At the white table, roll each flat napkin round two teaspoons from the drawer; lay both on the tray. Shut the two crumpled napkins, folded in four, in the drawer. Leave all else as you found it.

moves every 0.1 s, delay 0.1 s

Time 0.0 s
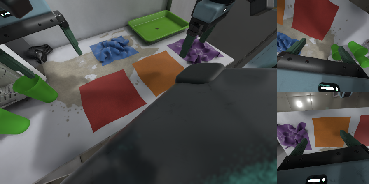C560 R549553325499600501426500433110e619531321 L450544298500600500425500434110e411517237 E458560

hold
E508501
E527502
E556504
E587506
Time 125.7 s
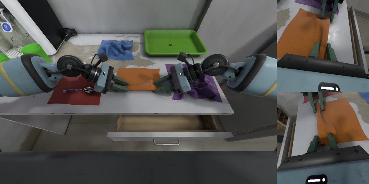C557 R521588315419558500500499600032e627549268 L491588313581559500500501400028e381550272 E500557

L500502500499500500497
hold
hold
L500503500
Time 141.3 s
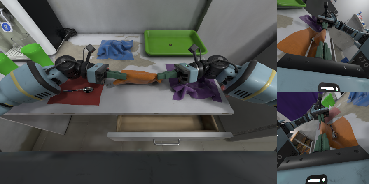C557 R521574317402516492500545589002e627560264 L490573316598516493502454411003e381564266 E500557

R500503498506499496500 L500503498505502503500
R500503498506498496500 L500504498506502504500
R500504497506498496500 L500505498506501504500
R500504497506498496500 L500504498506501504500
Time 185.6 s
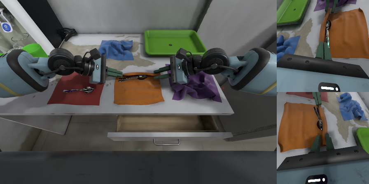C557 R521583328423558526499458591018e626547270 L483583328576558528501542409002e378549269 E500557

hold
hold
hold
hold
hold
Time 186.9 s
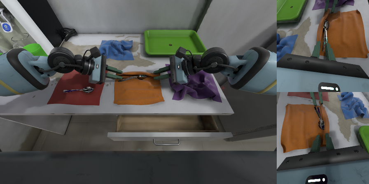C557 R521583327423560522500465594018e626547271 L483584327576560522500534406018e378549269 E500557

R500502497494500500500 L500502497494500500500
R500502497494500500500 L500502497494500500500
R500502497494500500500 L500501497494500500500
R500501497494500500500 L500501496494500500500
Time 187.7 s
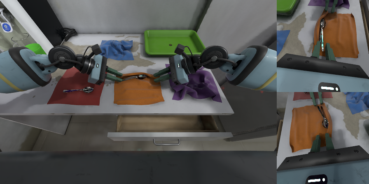C557 R521585324423563511500483599018e625547272 L483585324577563511500517401018e380550271 E500557

R500502490494500500500 L500502490494500500500
R500501490494500500512 L500501490494500500512
R500499490494500500500e502495499 L500499490494500500500
R500496490495500500500 L500496490495500500500
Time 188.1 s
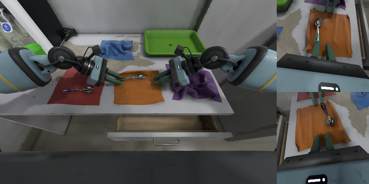C557 R521585320423564505500493600027e625547271 L483585320576564505500508400030e379550270 E500557

R500491489496500500500 L500491489495500500500
R500488488496500500500 L500489488496500500500
R500490486497500499500 L500491487497500500500
R500494485 L501494485
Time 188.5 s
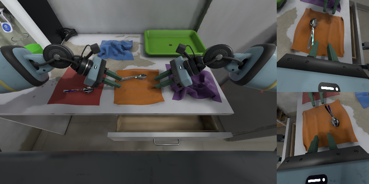C557 R521582315423564501500499600030e627544270 L483582315576564501500501400030e378548269 E500557

R500497485 L501495485
R500497485 L500496486
R500497487 L500498488
R500498490 L500498489
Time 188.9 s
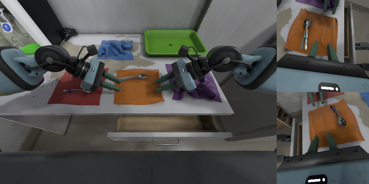C557 R521580308424565500500499600030e629543268 L483580308576565501500501400030e375547267 E500557

R500499493 L500499492
R500499495 L500499496
L500500498
hold
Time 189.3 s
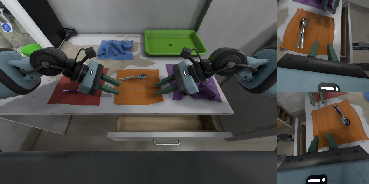C557 R521579305424565500500499600030e630543267 L483579305576565501500500400030e375547266 E500557

L500500500
hold
R500500500500500501497 L500500500500500500497
R500500503 L500500503e501496502
R500500507500500500497 L500499506500500500497
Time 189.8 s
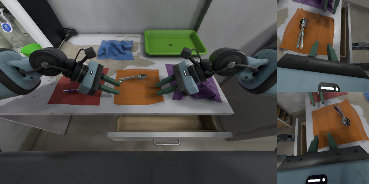C557 R521579305423564500500499600027e630543267 L483579305576565500500500400027e375546266 E500557

R500499511 L500498511
R500498515 L500498516
R500499521499500500500 L500499521
R500499525 L500498525
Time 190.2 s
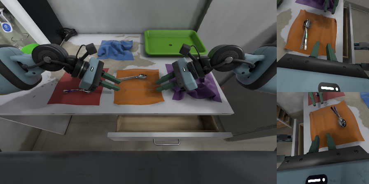C557 R521579311423564500500500600024e627544270 L483579311576565500500500400024e377546269 E500557

R500499527e489499512 L500499527
R500499528e487500513 L500499528
R500501529e486503513 L499501528
R500502529500500500500e486502513 L500502529
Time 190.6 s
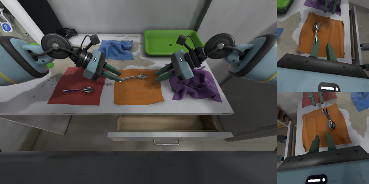C557 R521578323423564500500500600024e622545275 L483578323577564500500500400024e382547274 E500557

R500502529e485501513 L500502529
R500502528 L500501529
R499502527 L500501527
R499503524 L500504523
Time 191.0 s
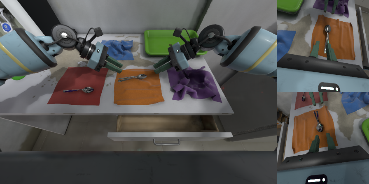C557 R521579336423564499499501600024e615546281 L483579336577564500500500400024e389548280 E500557

R500507517 L499507517
R501511510 L499511510
R500510504 L500510504
R500507502 L500507502
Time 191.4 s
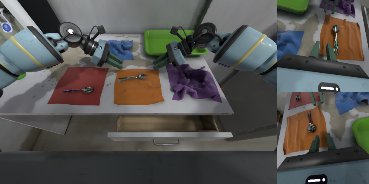C557 R521583343423564499499501600024e611548283 L483582342577564500500500400024e393550282 E500557

R500504501 L500504501
hold
hold
hold
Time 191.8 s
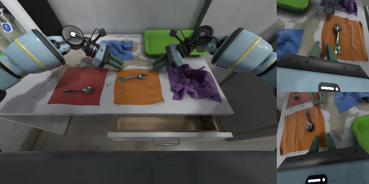C557 R521584343423564499500500600024e611548283 L483584343577564501500500400024e393551282 E500557

R500503500 L500503500
R500506501 L500506500
R500508501 L500508500
R500507501501499500500 L500507500
L500505500
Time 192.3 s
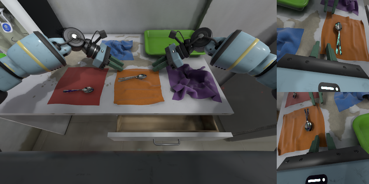C557 R521587343423564499499500600024e610550283 L483586343577564501500500400024e393552281 E500557

R500501500500500500500
hold
hold
R500501500 L500500500
R500502500 L500501500
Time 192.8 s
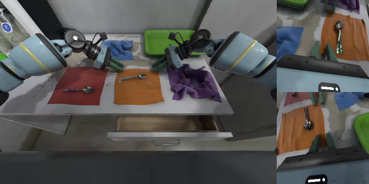C557 R521587343423564499499500600024e610550283 L483587343577564501500500400024e393552281 E500557

R500503500 L500502500
L500503500
R500502500
R500502500 L500502500
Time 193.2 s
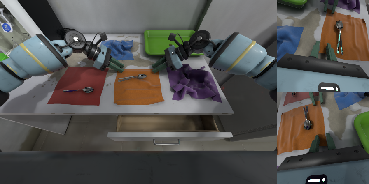C557 R521588343423564499499500600024e610551283 L483588343577564501500500400024e393553281 E500557

R500503500 L500503500499500500500
hold
R500503499500500499497 L500503499500500500497
R500503498 L500503498
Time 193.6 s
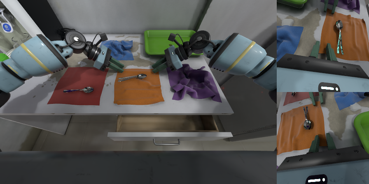C557 R521588343423564500499500600024e610551283 L483588343577564500500500400024e393553281 E500557

R500503498500500500497 L500503498500500501497
R500503497 L500503498
R500503497500500499497 L500503497
R500503497 L500503497
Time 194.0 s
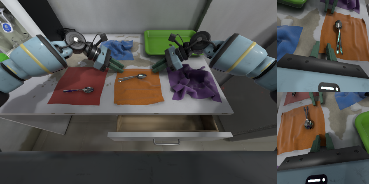C557 R521588342423564500499500600016e611551282 L483588342577564501501500400022e393553281 E500557

R500503497500500499497 L500503497500500500497
R501503497 L499503497
R501503498500500500497 L499503498500500500497
hold
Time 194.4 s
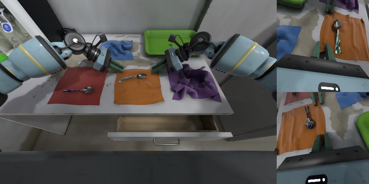C557 R521588341423564500499499600009e612551282 L483588341577564501501500400015e392553280 E500557

R500502500499500499497 L500503500499500501497
R500503500
R500503500500499500497 L500503500500500501497
hold
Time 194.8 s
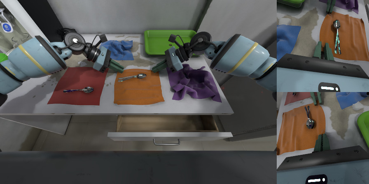C557 R521588341423564500499500600002e612551282 L483588341577564500501500400007e392553281 E500557

L500503500500500500497
hold
hold
R500503500500500499506
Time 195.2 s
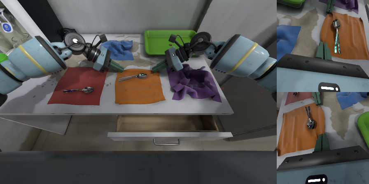C557 R521588341423564499499500600002e612551282 L483588341577564501501500400002e392553280 E500557

hold
R500502499 L499503500500500501500
R500500499501500499500 L499501500501500501500
R500498499502500499500 L499499499503500501500
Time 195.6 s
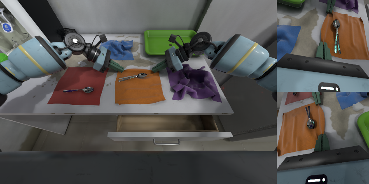C557 R521588341423564500499499600002e612551282 L483588341577564501501500400002e392553280 E500557

R500496498503501500500 L499497498504500501500
R500493497504501500500 L500494497504500500500
R500492496505500500500 L500492497505500500500
R500493496506500500500 L499493497505500500500
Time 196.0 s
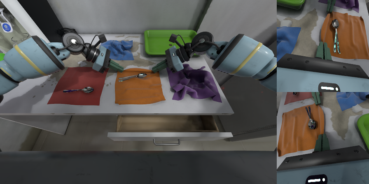C557 R521586340424564504500494600002e615549280 L483586340576564505501506400002e389552279 E500557

R500494495506500500500 L500494496505501500500
R500496495506500500500 L500495495506501500500
R500497495505500500500 L500496495506500500500
R500497495505500500500 L500497495506500500500
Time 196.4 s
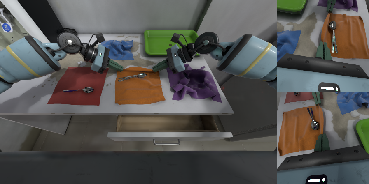C557 R521584338424564510500485599002e618548278 L483584338576564510500515401002e386551277 E500557

R500496495506500500500 L500497495506500500500
R500496494506500500500 L500497495505500500500
R500497494506500500500 L500497494505500500500
R501499494505500500500 L500499494506500500500
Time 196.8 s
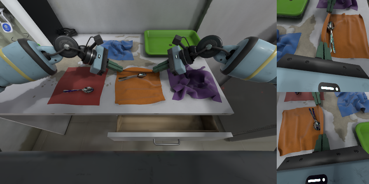C557 R521582335424563515500476597002e621547275 L483582335576563515500523403002e383551274 E500557

R500500493505500500500 L500500493506500500500
R500501493506500500500 L500501492505500500500
R500501492506500500500 L500501492506500500500
R500501492506500500500 L500501492506500500500
